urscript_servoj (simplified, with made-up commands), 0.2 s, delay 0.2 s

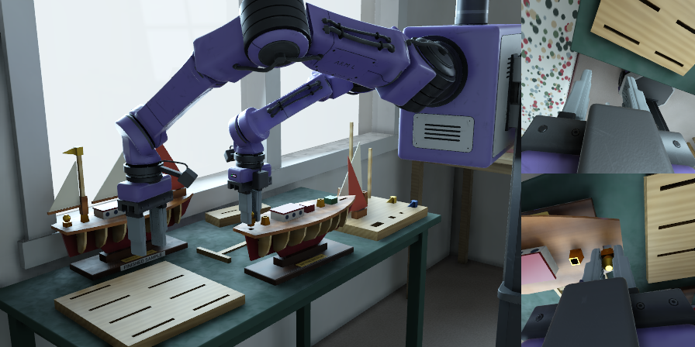R joints 87 -14 67 55 -56 -82 -75, 488 135 164, 1 0 -100, 22 97 0, 17. L joints 136 62 13 92 -49 -67 30, 477 481 212, 0 0 -100, 4 -100 0, 45. Torso joints 831. Base. Camera -268 1235 598, 53 -81 -24, -84 -55 -2
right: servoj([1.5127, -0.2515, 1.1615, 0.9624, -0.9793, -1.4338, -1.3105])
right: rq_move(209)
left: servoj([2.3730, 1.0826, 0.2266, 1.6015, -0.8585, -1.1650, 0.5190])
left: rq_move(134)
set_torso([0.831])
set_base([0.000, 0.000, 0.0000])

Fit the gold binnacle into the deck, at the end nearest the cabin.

right: servoj([1.4929, -0.2581, 1.1492, 0.9426, -0.9902, -1.4173, -1.3256])
right: rq_move(255)
